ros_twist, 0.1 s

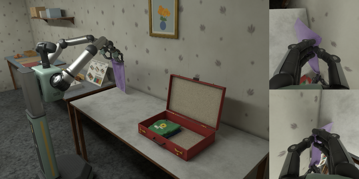R 773 -93 420, 61 9 -79, -78 -11 -61, 2, tips 0 -7 143, 23 3 145, 0 12 147, -23 3 145. L 772 107 422, 61 -8 -79, 77 -20 61, 0, tips 0 7 143, 23 -5 145, 0 -10 147, -23 -2 144. Base. Camera -512 -1877 949, 58 73 -36, 76 -64 -6

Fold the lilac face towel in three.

right_twist: {linear: {x: -0.165, y: -0.005, z: -0.109}, angular: {x: 0.03, y: 0.12, z: -0.01}}
right_gripper: {position: 0.000}
right_thumb: {thumb_x: 0.000, thumb_y: 0.000, thumb_z: 0.000}
right_index: {index_x: 0.000, index_y: 0.000, index_z: 0.000}
right_middle: {middle_x: 0.000, middle_y: 0.000, middle_z: 0.000}
right_ring: {ring_x: 0.000, ring_y: 0.000, ring_z: 0.000}
left_twist: {linear: {x: -0.175, y: -0.001, z: -0.118}, angular: {x: -0.04, y: 0.21, z: 0.01}}
left_gripper: {position: 0.000}
left_thumb: {thumb_x: 0.000, thumb_y: 0.000, thumb_z: 0.000}
left_index: {index_x: 0.000, index_y: 0.000, index_z: 0.000}
left_middle: {middle_x: 0.000, middle_y: 0.000, middle_z: 0.000}
left_ring: {ring_x: 0.000, ring_y: 0.000, ring_z: 0.000}
cmd_vel: {linear: {x: 0.000, y: 0.000}, angular: {z: 0.00}}
